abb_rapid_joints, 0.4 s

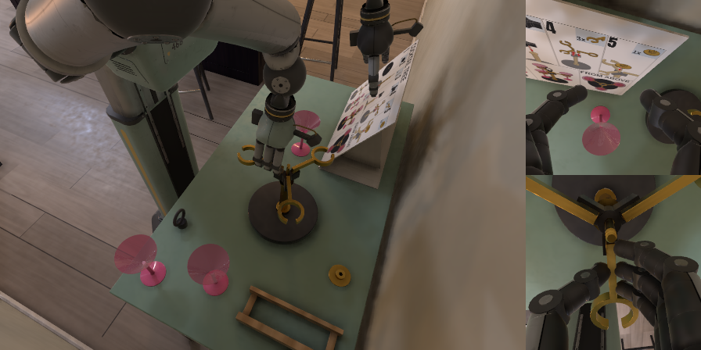R joints 122 16 -121 127 -59 15 -78, 382 -81 211, -3 -7 -100, 6 -100 7, 2, tips 0 -12 145, 23 9 146, 0 8 147, -23 8 146. L joints 125 44 -115 123 -72 4 -91, 519 202 303, 30 -2 -95, 21 -97 9, 50, tips 0 35 145, 23 -99 132, 0 -33 146, -23 -102 129. Torso joints 766. Base. Camera 570 -487 761, -28 53 -80, 88 48 1
T_ROB_R: MoveAbsJ [122.3,15.9,-121.3,127.0,-58.6,15.2,-77.8], vmax, fine, tool0;
T_ROB_R: g_MoveTo 2.4;
T_ROB_R: Set_thumb [0.0,-11.8,144.5];
T_ROB_R: Set_index [23.0,9.1,146.0];
T_ROB_R: Set_middle [0.0,8.2,146.6];
T_ROB_R: Set_ring [-23.0,7.7,146.5];
T_ROB_L: MoveAbsJ [125.1,44.3,-114.7,122.9,-71.8,4.1,-90.5], vmax, fine, tool0;
T_ROB_L: g_MoveTo 50.0;
T_ROB_L: Set_thumb [0.0,35.0,144.6];
T_ROB_L: Set_index [23.0,-99.0,132.4];
T_ROB_L: Set_middle [0.0,-32.7,146.4];
T_ROB_L: Set_ring [-23.0,-102.5,129.0];
Set_torso [766.3];
Set_base [0.0,0.0,0.0];

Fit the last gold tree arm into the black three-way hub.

T_ROB_R: MoveAbsJ [121.8,15.8,-122.0,127.1,-58.2,14.0,-80.9], vmax, fine, tool0;
T_ROB_R: g_MoveTo 0.0;
T_ROB_R: Set_thumb [0.0,5.2,136.5];
T_ROB_R: Set_index [23.0,-0.6,142.0];
T_ROB_R: Set_middle [0.0,-2.6,141.8];
T_ROB_R: Set_ring [-23.0,-1.9,142.2];
T_ROB_L: g_MoveTo 49.7;
T_ROB_L: Set_thumb [0.0,35.4,144.6];
T_ROB_L: Set_index [23.0,-103.0,128.5];
T_ROB_L: Set_middle [0.0,-32.9,146.5];
T_ROB_L: Set_ring [-23.0,-101.8,129.4];
Set_base [-0.1,-0.1,0.0];
